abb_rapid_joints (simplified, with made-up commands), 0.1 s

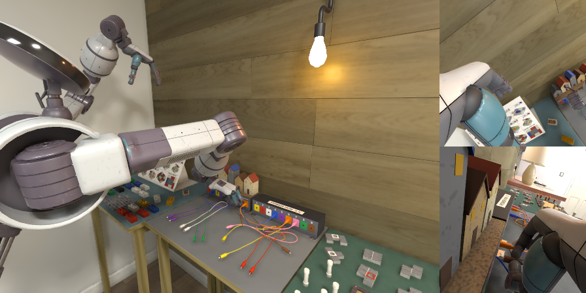R joints 121 10 -129 85 -106 102 -6, 780 -123 28, 29 -28 -91, -9 -96 27, 0, tips 24 45 133, 27 70 135, 9 56 79. L joints 139 54 -56 111 92 -115 55, 543 251 647, 0 0 -100, -100 0 0, 119, tips 21 14 152, 30 -130 154, 6 -130 154. Torso joints 464. Base. Camera -18 -770 570, 71 67 -22, 69 -73 -2
T_ROB_R: MoveAbsJ [121.4,10.4,-128.7,84.8,-106.3,102.3,-6.0], v10, fine, tool0;
T_ROB_R: g_MoveTo 0.0;
T_ROB_R: Set_thumb [23.7,45.2,133.0];
T_ROB_R: Set_index [27.2,70.0,135.3];
T_ROB_R: Set_middle [9.0,55.6,78.5];
T_ROB_L: MoveAbsJ [139.3,53.8,-55.5,110.9,91.6,-115.2,55.2], v10, fine, tool0;
T_ROB_L: g_MoveTo 119.0;
T_ROB_L: Set_thumb [21.5,13.7,151.9];
T_ROB_L: Set_index [29.9,-129.6,153.6];
T_ROB_L: Set_middle [5.8,-130.1,154.5];
Set_torso [463.6];
Set_base [0.0,0.0,0.0];

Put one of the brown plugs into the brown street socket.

T_ROB_R: MoveAbsJ [121.4,10.3,-128.6,84.6,-106.3,102.2,-6.2], v10, fine, tool0;
T_ROB_R: Set_thumb [24.5,52.1,129.9];
T_ROB_R: Set_index [28.2,62.9,131.9];
T_ROB_R: Set_middle [9.0,55.1,79.1];
Set_base [0.1,0.0,0.0];
